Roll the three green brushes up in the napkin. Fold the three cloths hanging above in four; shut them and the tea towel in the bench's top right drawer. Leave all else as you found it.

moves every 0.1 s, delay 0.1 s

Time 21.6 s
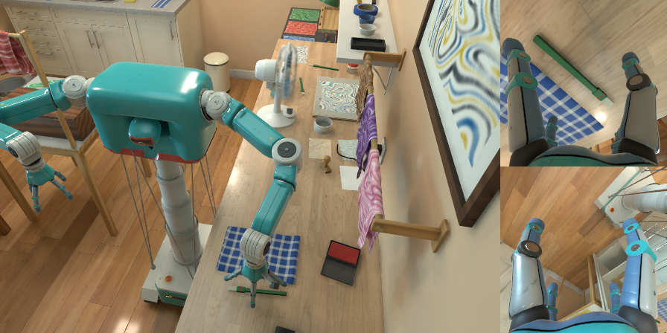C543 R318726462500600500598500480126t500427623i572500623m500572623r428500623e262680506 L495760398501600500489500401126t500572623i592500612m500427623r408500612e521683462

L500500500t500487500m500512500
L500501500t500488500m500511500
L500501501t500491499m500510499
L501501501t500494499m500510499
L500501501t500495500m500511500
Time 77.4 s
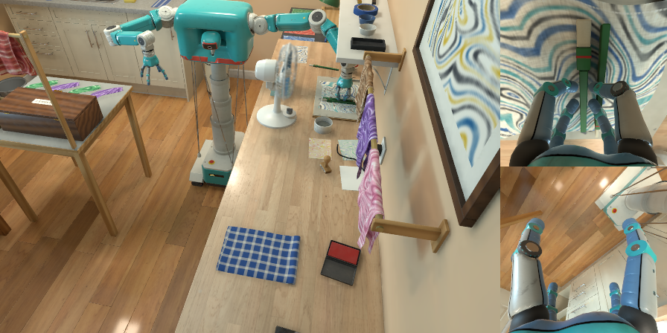C543 R356745696500600500598500480126t500427623i572500623m500572623r428500623e300705740 L614765674500600500555500417026t500520622i520500623m500480623r481500622e579683732

hold
hold
L500491502
L500484504
L499482510
L498484515
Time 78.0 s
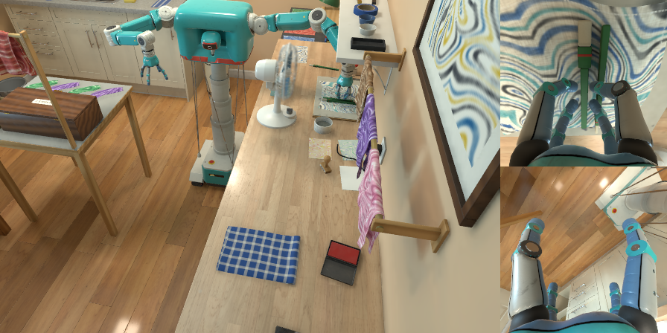C543 R356745696500600500598500480126t500427623i572500623m500572623r428500623e300705740 L614762675500600500555500417027t500520623i520500623m500480623r480500622e579681733

L498487523500501500500t500500501r500500501
L497491530500502500500
L497494538500502500500
L496495543500502500500
L496497546500502500500e488470515
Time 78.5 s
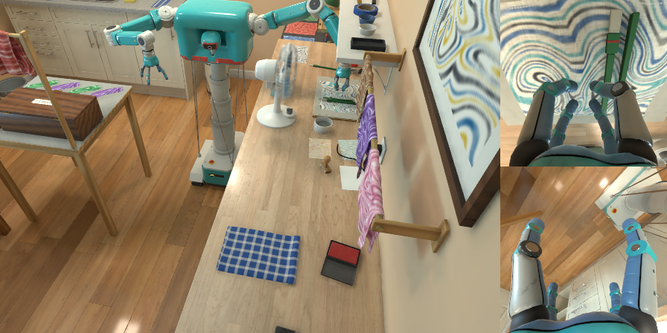C543 R356745696500600500598500480126t500427623i572500623m500572623r428500623e300705740 L612756688500600500553500415027t500520623i520500623m500480623r479500623e575665738

L496498547500503500500
L496498547
L495498548500502500500
L495498548500503500500
L496498548
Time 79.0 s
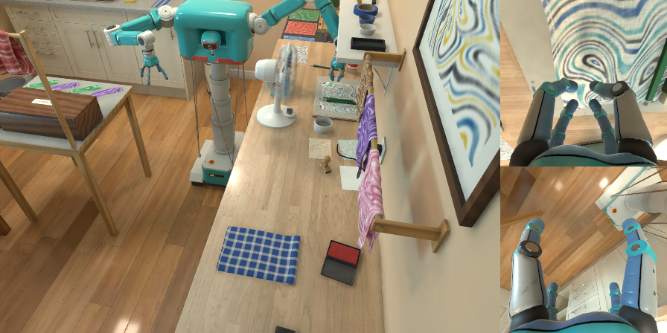C543 R356745697500600500598500480126t500427623i572500623m500572623r428500623e300705740 L610756713500600500550500413027t500520623i520500623m500480623r480500623e569651746

L496498547500502500500
L495498548500503500500
L495497547
L495498547501502500500
L495499547501502500500
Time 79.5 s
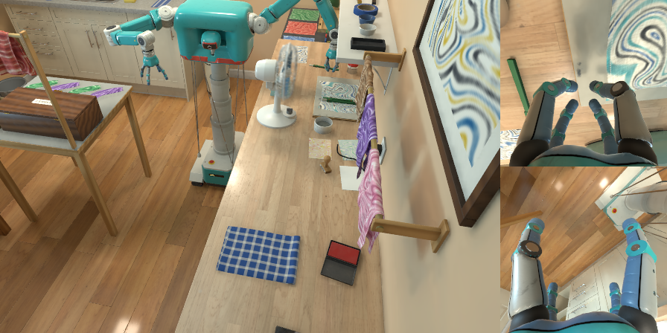C543 R356745697500600500598500480126t500427623i572500623m500572623r428500623e300705740 L607755739501600500546499411027t500520623i520500623m500480623r480500623e564645757

L496499546500503501500
L496500542500503501500
L497503538e497501513
L497506532501501500500e500502506
L498508525e503504502
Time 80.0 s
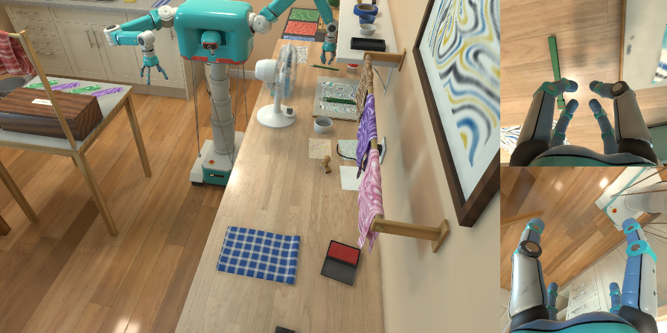C543 R356745697500600500598500480126t500427623i572500623m500572623r428500623e300705740 L604755762500600500542500409027t500520623i520500623m500480623r480500623e561644767

L498511520e506506500
L499513517e508508499
L499514514e508509499
L499513512e508509499
L499508508e505506498
